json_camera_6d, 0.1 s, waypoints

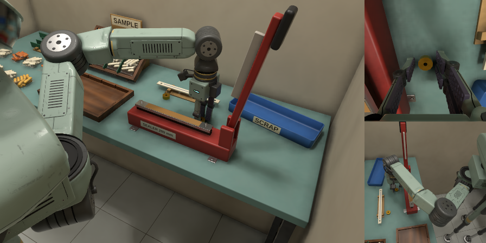R 59 -11 890, -3 77 64, 56 -52 65, 38. Base. Camera 577, 3 -77 -64
{"arm": {"position": [0.059, -0.011, 0.890], "rotation": [-0.831, -0.372, 0.414, 0.556, -0.517, 0.651], "gripper": 0.038}, "base": [0.000, 0.000, 0.000]}

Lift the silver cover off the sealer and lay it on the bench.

{"arm": {"position": [0.060, -0.034, 0.871], "rotation": [-0.826, -0.375, 0.421, 0.563, -0.512, 0.649], "gripper": 0.038}, "base": [0.000, 0.000, 0.000]}
